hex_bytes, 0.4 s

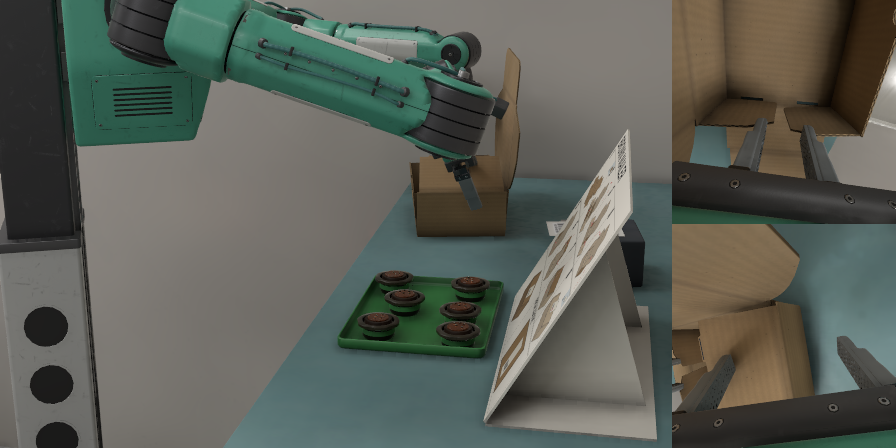R 227 489 1880, 35 86 37, -4 41 -91, 108. L 216 508 2126, -5 100 1, -99 -5 11, 36. Base. Camera 1475, -1 29 96, 100 2 0

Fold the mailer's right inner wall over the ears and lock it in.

7A571D8EA81981680A57680C7FB81778D8187ABB60800800800
